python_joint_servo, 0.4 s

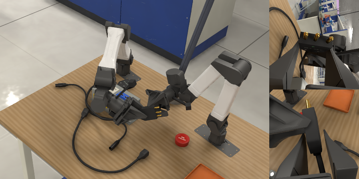R joints 38 33 86 46 29 94, 305 104 150, -44 77 -46, 80 57 20, 36. L joints 77 -7 161 -45 164 -98, 282 118 156, 100 -4 -8, 6 -43 90, 53. Camera 1180 922 1234, -55 -55 -63, -74 67 6
right.servo_j([0.657, 0.574, 1.496, 0.807, 0.499, 1.640])
right.gripper.move(0.036)
left.servo_j([1.347, -0.127, 2.802, -0.788, 2.866, -1.703])
left.gripper.move(0.053)

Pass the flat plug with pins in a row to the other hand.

right.servo_j([0.657, 0.574, 1.496, 0.803, 0.499, 1.643])
right.gripper.move(0.008)
left.gripper.move(0.069)
